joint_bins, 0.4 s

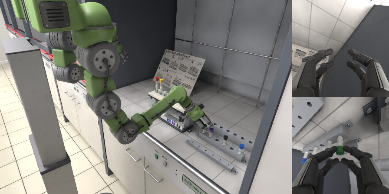R joints 2 0 13 99 135 89 91, 597 -292 87, 57 -34 -75, 51 86 0, 12, tips 18 -14 147, 18 14 147, -18 9 146, -18 -12 146. L joints 30 -4 65 76 122 146 32, 510 444 270, 37 21 -91, -50 87 0, 36, tips 19 26 147, 18 -26 147, -18 -26 147, -18 26 147. Torso joints 833. Base. Camera -160 -802 695, 52 72 -46, 81 -59 -1

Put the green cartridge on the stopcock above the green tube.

128 129 147 139 114 166 102 0 128 128 128 128 127 128 128 128 128 128 128 128 128 128 128 128 128 128 128 74 128 128 128 128 128 128 128 128 128 128 128 128 128 128 128 128
